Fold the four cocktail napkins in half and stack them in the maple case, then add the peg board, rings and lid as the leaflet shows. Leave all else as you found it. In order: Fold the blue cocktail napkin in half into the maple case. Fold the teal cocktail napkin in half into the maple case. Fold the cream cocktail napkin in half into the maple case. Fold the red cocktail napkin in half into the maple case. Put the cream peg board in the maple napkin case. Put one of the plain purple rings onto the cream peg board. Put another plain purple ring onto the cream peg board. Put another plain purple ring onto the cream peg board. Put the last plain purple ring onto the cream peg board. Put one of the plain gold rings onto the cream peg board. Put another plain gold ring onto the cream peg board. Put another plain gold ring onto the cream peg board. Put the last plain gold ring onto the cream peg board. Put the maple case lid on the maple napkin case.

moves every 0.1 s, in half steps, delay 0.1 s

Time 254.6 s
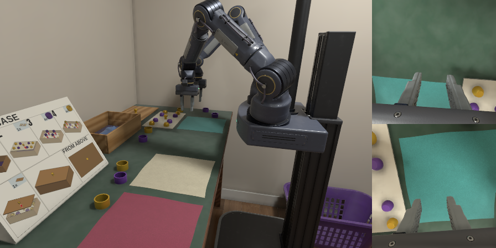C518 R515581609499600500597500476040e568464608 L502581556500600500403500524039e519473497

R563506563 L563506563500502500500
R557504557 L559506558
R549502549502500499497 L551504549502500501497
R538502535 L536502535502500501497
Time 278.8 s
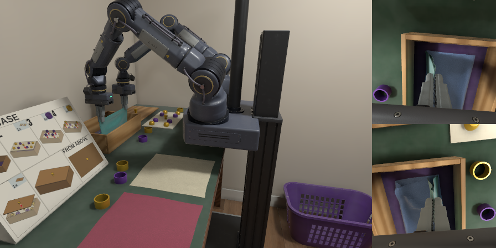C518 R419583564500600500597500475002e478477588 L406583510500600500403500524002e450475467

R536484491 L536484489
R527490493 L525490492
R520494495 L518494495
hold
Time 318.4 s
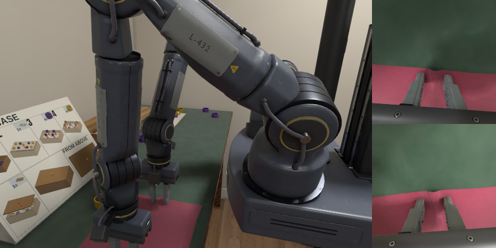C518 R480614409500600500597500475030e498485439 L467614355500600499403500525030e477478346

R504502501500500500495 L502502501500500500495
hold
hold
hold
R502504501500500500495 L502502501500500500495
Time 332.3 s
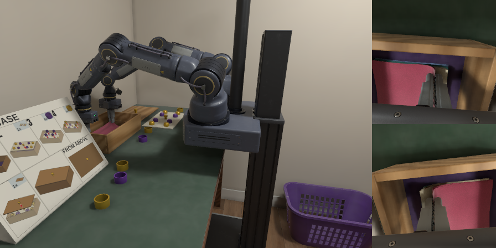C518 R397604569500600500597500475002e465505581 L384606515500600500403500525002e437505475

hold
hold
hold
R500498500500500500510 L498498499500502500510
R498498501500500500520 L496498501500502500520
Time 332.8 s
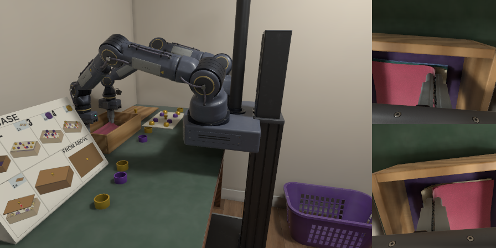C518 R397604569500600500597500475002e464506581 L384606515500600500403500525002e437506475

R493498502 L493498502
R491498502 L493498504
R493496502 L493496502
R496494501 L496494501
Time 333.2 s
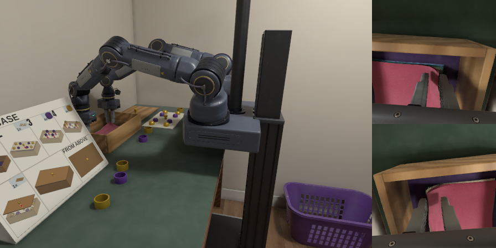C518 R395604570500600500597500475022e464508580 L382606516500600500403500526022e437507476

R498488501 L498488501
R498480499 L498480501
R500464500 L500464500
R502450499500500500503 L502450499
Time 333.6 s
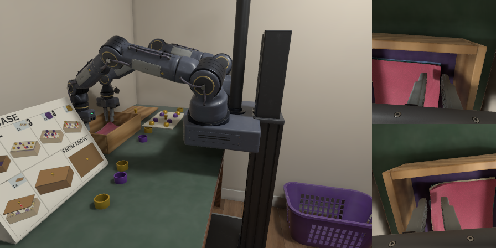C518 R394602570500600500597500475022e464507580 L381603516500600500403500526022e437507476

R506434500 L506436500500500500503
R509432496 L509430498
R513444497 L513442497
R516462496500500500504 L516458496500500500504
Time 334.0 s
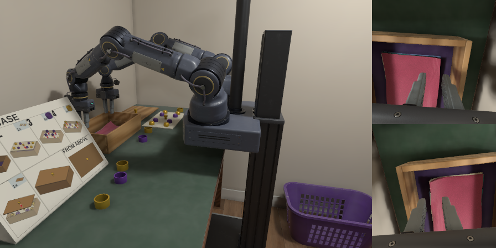C518 R395589570500600500597500475025e466500580 L382591516500600500403500526025e439499475

R522464496 L521460493
R529456492 L527448491500500500503
R538454490 L536446489
R545462488500500500505 L545456488
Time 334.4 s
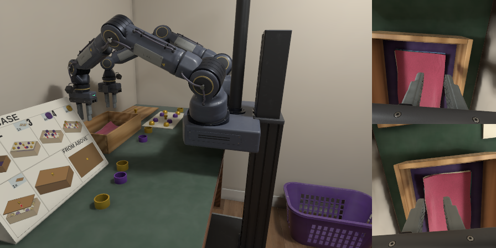C518 R399581569500600500597500475029e470491582 L386582515500600500403500526032e442490472

R552470485 L549466487
R558474485 L554472486500500500505
R556478485 L554478486
R551484487501500498503 L547484486
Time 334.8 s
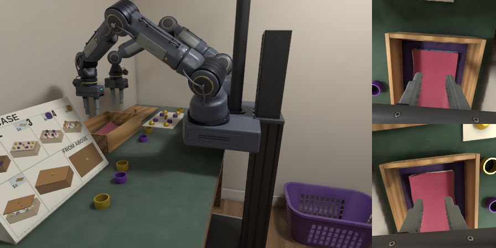C518 R410575566500600500597500475034e476481584 L396575512499600500403499526037e447480467

R538488492 L534488491
R526492495 L524492494
L513494497
R507498498
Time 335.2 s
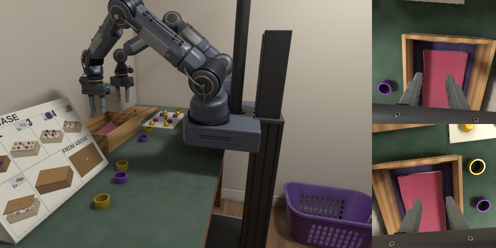C518 R417573564500600500597500475037e481475584 L402573510500600500403500526037e451474464

hold
hold
R513500512 L506498493
R527500528499500502503 L511496484500500500504
R548502551 L518494474
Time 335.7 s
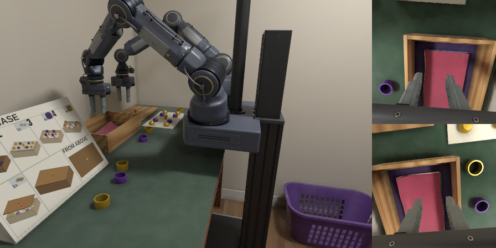C518 R418574565500600500597500475037e482474585 L403573510500600500403500526037e452473464

R563504563500498500500 L522494467500498500506
R573506574 L525494463
R571504572500498500500 L523492463500498500500
R569504571 L523492463
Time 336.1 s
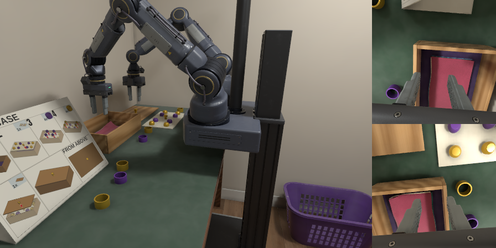C518 R431575579500600500597500476040e491469592 L407572503500600500403500525043e454470459

R571506574500498500503 L523492461501498498505
R568512571 L524494459
R568520571 L525496455500498500503
R566528568 L526498451
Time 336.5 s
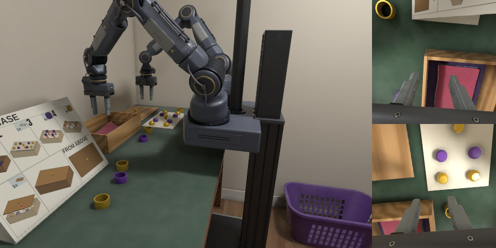C518 R445577593500600500597500477043e502465599 L411571495500600500403500524050e458466453

R564534568 L527498447498500499504
R562538567 L528498445
R562540567500500500503 L527498447
R556536559 L524498453
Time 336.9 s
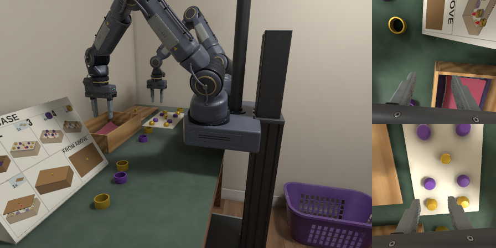C518 R458584608500600500597500477043e508466606 L417571484500600500403500524055e463463447

R548530551 L520498458500500500503
R535522537 L515498469
R524514525 L512500478
R513508512
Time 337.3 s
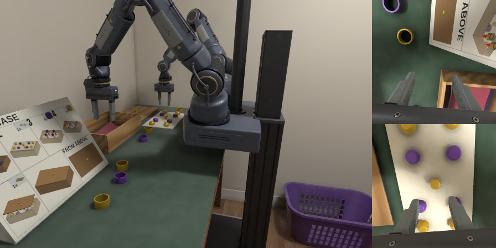C518 R466590617500600500597500477046e512468611 L420571477500600500403500524058e467460442

hold
hold
hold
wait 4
R501508498
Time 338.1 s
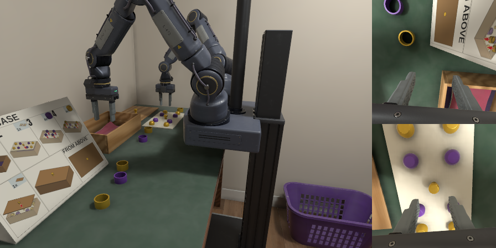C518 R467591618500600500597500477046e513469612 L420571476500600500403501524058e468460442

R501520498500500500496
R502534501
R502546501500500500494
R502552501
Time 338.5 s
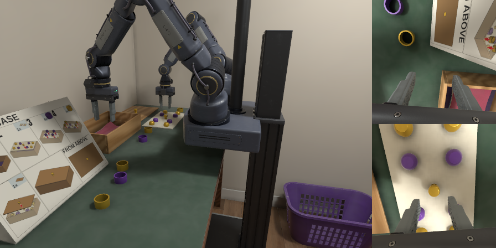C518 R467596618500600500597500477040e511471613 L420571476500600500403501524058e468460442

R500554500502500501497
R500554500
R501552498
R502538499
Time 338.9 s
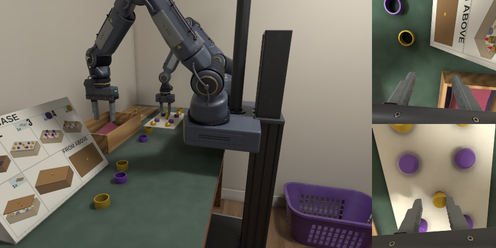C518 R467606618500600500597500477037e504478615 L421571476500600500403500524058e468460442

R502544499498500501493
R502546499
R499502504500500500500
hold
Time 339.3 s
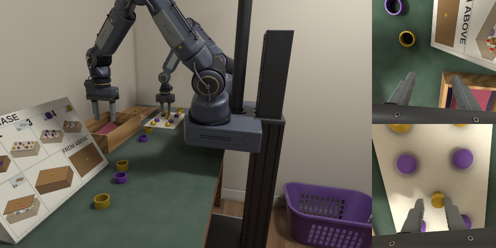C518 R468606618503600500597498477031e503479615 L421571476500600500403500524058e467460442

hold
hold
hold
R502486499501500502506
